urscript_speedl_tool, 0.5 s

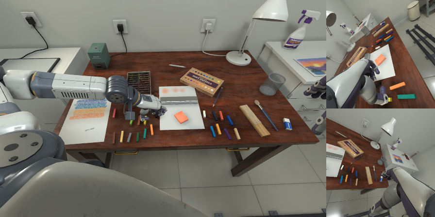R 337 245 196, 0 100 0, 47 0 88, 96, tips 15 -12 123, 21 106 124, 4 106 125, -13 107 122, -28 104 102. L -41 516 361, 3 100 1, -95 3 -32, 24, tips 17 -19 107, 16 -73 108, 6 -43 74, -10 -41 67, -21 -39 60. Base. Camera 1325, 0 78 63, 100 0 0

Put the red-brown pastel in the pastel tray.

speedl(in_tool([0.000, 0.000, 0.000, 0.00, 0.00, 0.00]), a=5) # right
rq_move(0) # right
set_thumb([0.000, 0.000, 0.000]) # right
set_index([0.000, 0.000, 0.000]) # right
set_middle([0.000, 0.000, 0.000]) # right
set_ring([0.000, 0.000, 0.000]) # right
set_little([0.000, 0.000, 0.000]) # right
speedl(in_tool([-0.022, 0.230, 0.006, 0.05, 0.00, 0.19]), a=5) # left
rq_move(234) # left
set_thumb([0.000, -0.009, 0.000]) # left
set_index([0.002, 0.017, 0.000]) # left
set_middle([0.000, 0.000, 0.000]) # left
set_ring([0.000, 0.000, -0.002]) # left
set_little([0.000, 0.000, 0.000]) # left
set_base([0.000, 0.000, 0.000])
